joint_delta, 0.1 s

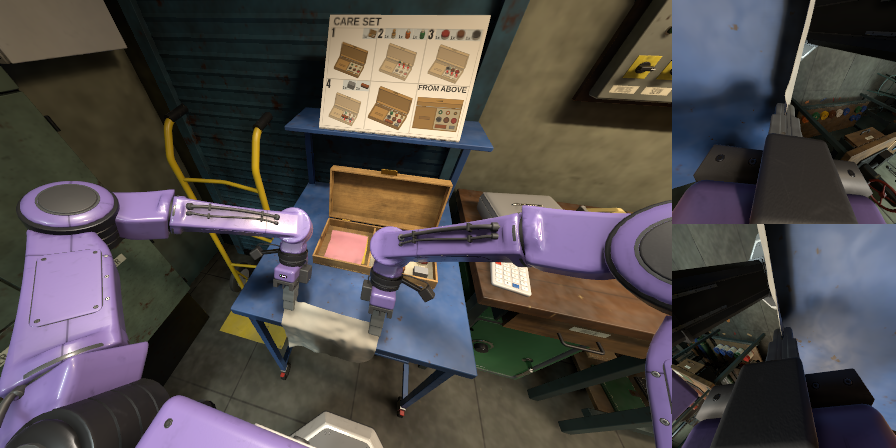R joints 127 1 42 99 -1 -75 -21, 359 -9 867, -44 -1 -90, 90 1 -44, 2. L joints 119 49 48 115 -29 -97 -10, 362 211 867, -44 -1 -90, -90 -1 44, 2. Torso joints 691. Base. Camera 130 23 1411, 69 20 -69, 27 -96 0

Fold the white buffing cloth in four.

R480493494447511465493499 L483475511446518486480499 B500500500
